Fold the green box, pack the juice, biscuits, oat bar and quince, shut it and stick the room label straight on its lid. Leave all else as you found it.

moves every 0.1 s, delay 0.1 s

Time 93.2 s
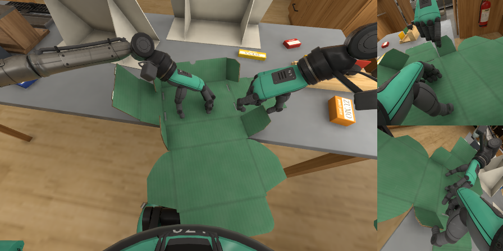C563 R547588300501600500400501509034t515514611i515582614m506544574r490541566l479539560e623551236 L505597305513591462401508485067t519495624i521413626m504413625r490412621l473409609e404544280 E500547

R525512505501500519500t499498501
R522518505501500520500t499497501 Li500499500
R515523504502500519500
R508525503502501518500
R503518502501500513500
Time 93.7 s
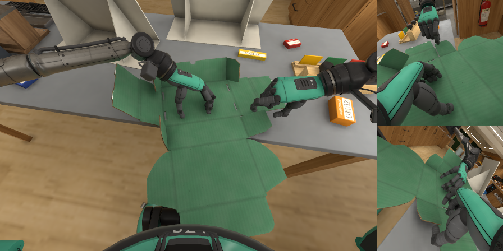C563 R555594301472596502404472509036t515512612i515582614m506544574r490541566l479539560e626542227 L505597305513592462401508485067t519495624i521413626m504413625r490412621l473409609e403544280 E500547

R501509502500500506500
hold
hold
hold
R500501501500500500500
R498501500
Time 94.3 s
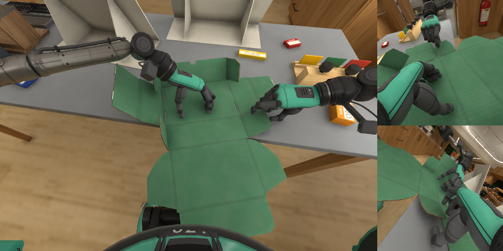C563 R555599301461592503408461509036t515512612i515582614m506544574r490541566l479539560e626544227 L505597305513592462401508485067t519495624i521412626m504413625r490412621l473409609e403544280 E500547

R492500499500500501500
R487499498500499502500
R484498497500498503500
R483493496500495502500
R483484492500488501500e496512510
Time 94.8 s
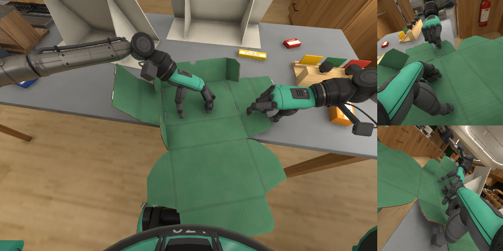C563 R550598300458591503409458507036t515512612i515582614m506544574r490541566l479539560e626547227 L505597305513592462401508485067t519495624i521412626m504413625r490412621l473409609e403544280 E500547

R482477491500484500500
R477475491500487499500
R472479493500493499500
R468487494
R467497496499499502500
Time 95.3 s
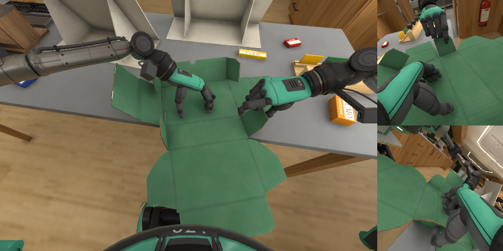C563 R538587295459591496409459489037t514511612i515582614m506544574r490541566l479539560e623554233 L505597305513592462401508485067t519495624i521412626m504413625r490412621l473409609e403544280 E500547

R470510497499500504500t501501501
R477520498499500504500
R486526499499500504500t501501500
R494524500
R498515501500501502500
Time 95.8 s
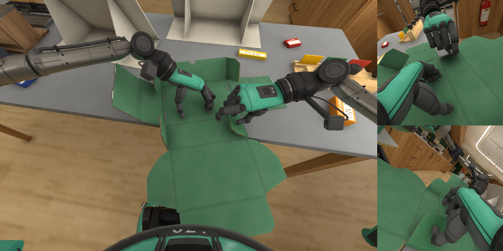C563 R526594293454589494412454489035t515512613i515582614m506544574r490541566l479539560e618564235 L505597305513592462401508485067t519495625i521412626m504413625r490412621l473409609e403544280 E500547

hold
hold
hold
Rt499498501
R501501503 L499518497
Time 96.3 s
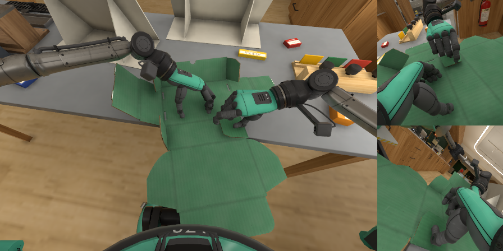C563 R526596293454588495412453490035t516512612i515582614m506544574r490541566l479539560e618564235 L505597305513592462401508485067t519495625i521412626m504413625r490412621l473409609e403544280 E500547

R501501505 L499518500 B497500500
R500501508t500498500 L499518503t496499500 B493500500
R500501511 L499517506t496498500 B490500500
R500501512 L499517507 B488500500
R500501514 L499518509 B487500500
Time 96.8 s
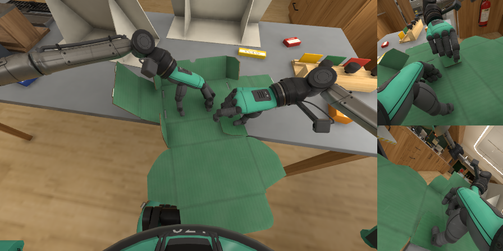C563 R526596296454588495412453490037t515511613i515582614m506544574r490541566l479539560e617566237 L505597308513591462401508485067t519495624i521412626m504413625r490412621l473409609e405545280 E500547

R500501513 L499517508 B488500500
R500501510 L499517505 B491500500
R500501507 L499518502r498500501 B494500500
hold
hold
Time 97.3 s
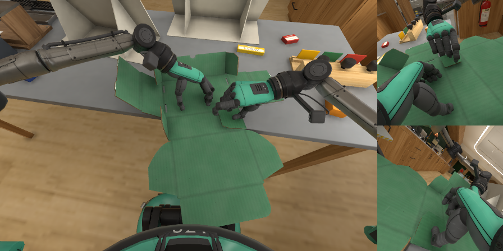C563 R526596300454588495412453490037t515510613i515582614m506544574r490541566l479539560e615568240 L505597313513591462401508485067t518495624i521412626m504413625r489411621l473409609e407545282 E500547

Rt501500500
hold
hold
R505488500500499497500t501505494i501496494
R511476499501498493500t501510494i502491494
R520477498503498487500t501512495i502489495
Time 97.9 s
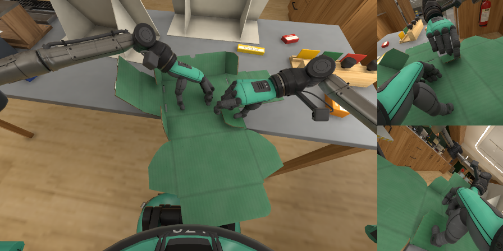C563 R528591300458590495410457488030t516516608i516577609m506544574r490541566l479539560e616565240 L505597313513591462401508485067t519495624i521412626m504413625r490411621l473409609e407545282 E500547

R526489498506498483500t501511498i501490499
R527498501511500482500t501505498i501496498m500500499r500500499l500500499
R524503503515502482500t500497500i500499500m499500500r500499500l500501500
R522506504517503483500t500498500i500499500m499500500
R520506505517502485500t500500501m500500501
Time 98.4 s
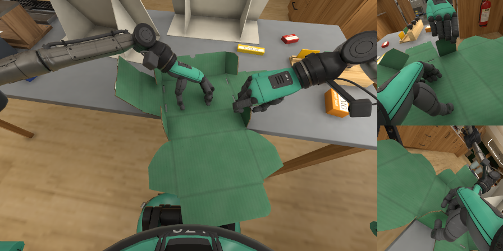C563 R542589301487598515402490485019t517522606i517569607m506544573r490540566l479539560e623552236 L505597313513591462401508485067t519495624i521412626m504413625r490411621l473409609e407545282 E500547

R513505504511501490500t500504500
Rt500504499i500495499m501500501r500501499l500500499
Rt501511496i502488495m500500498r500500497l500500498
Rt502515494i503485493m500500497l501500497
R500503501t500499501i499501502m500500503r500500501l500499501
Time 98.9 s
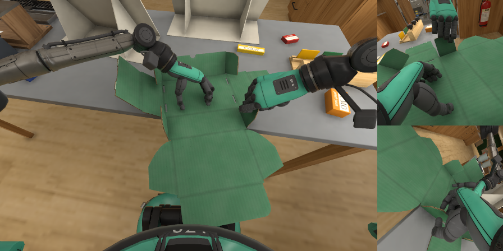C563 R545590302496597525401500485001t518534603i519557603m506543570r490540564l479540558e624548234 L505597313513591462401508485067t519495624i521412626m504413625r490411621l473409609e407545282 E500547

Rt500497503i499501505m500500504
Rt499496504i499500505
Rt500501501
Rt500504500i501495500
Rt500505500i501495500
